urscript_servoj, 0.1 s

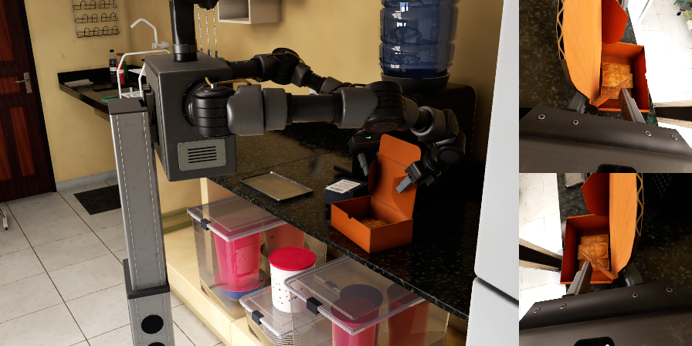R joints 91 15 -126 49 -31 59 -133, 660 -120 174, -17 65 -74, 97 26 0, 50. L joints 92 18 -119 70 -24 33 -111, 639 42 175, -1 -67 -74, -100 2 0, 50. Torso joints 930. Camera -165 -1418 749, 26 91 -33, 96 -29 -3
servoj([1.5928, 0.2616, -2.1983, 0.8474, -0.5335, 1.0294, -2.3299]) # right
rq_move(139) # right
servoj([1.6080, 0.3165, -2.0838, 1.2194, -0.4125, 0.5734, -1.9454]) # left
rq_move(139) # left
set_torso([0.930])

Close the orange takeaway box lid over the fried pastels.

servoj([1.5927, 0.2709, -2.1915, 0.8649, -0.5309, 1.0116, -2.3333]) # right
rq_move(151) # right
servoj([1.6075, 0.3177, -2.0849, 1.2249, -0.4096, 0.5623, -1.9492]) # left
rq_move(151) # left
